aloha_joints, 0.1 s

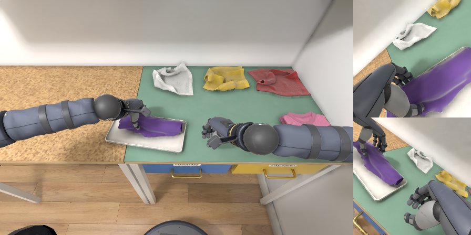R joints 75 50 -102 130 -153 55 -96, 438 -75 887, 1 22 -97, 94 33 9, 17, tips 15 31 125, 21 63 126, 4 63 125, -13 63 122, -27 65 110. L joints 62 54 -84 114 34 -60 68, 526 188 855, 2 -6 -100, -100 9 -2, 52, tips 17 -12 124, 21 -79 126, 4 -79 126, -13 -78 122, -28 -73 109. Torso joints 697. Base. Head 5 52. Camera 125 7 1401, 61 5 -79, 9 -100 0
[1.076, 0.950, -1.461, 1.998, 0.594, -1.046, 1.194, 0.54, 0.017, -0.012, 0.124, 0.021, -0.079, 0.126, 0.004, -0.079, 0.126, -0.013, -0.078, 0.122, -0.028, -0.073, 0.109, 1.311, 0.870, -1.784, 2.266, -2.671, 0.956, -1.669, 0.17, 0.015, 0.031, 0.125, 0.021, 0.063, 0.126, 0.004, 0.063, 0.125, -0.013, 0.063, 0.122, -0.027, 0.065, 0.110, 0.697, 0.000, 0.000, 0.000, 0.086, 0.906]

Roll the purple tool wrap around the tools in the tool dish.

[1.066, 0.980, -1.444, 2.011, 0.603, -0.998, 1.203, 0.39, 0.017, -0.048, 0.115, 0.020, -0.060, 0.123, 0.004, -0.067, 0.123, -0.012, -0.073, 0.121, -0.027, -0.074, 0.109, 1.310, 0.871, -1.784, 2.266, -2.671, 0.956, -1.669, 0.17, 0.015, 0.031, 0.125, 0.021, 0.062, 0.126, 0.004, 0.063, 0.125, -0.013, 0.062, 0.122, -0.027, 0.065, 0.110, 0.697, 0.000, 0.000, 0.000, 0.085, 0.906]
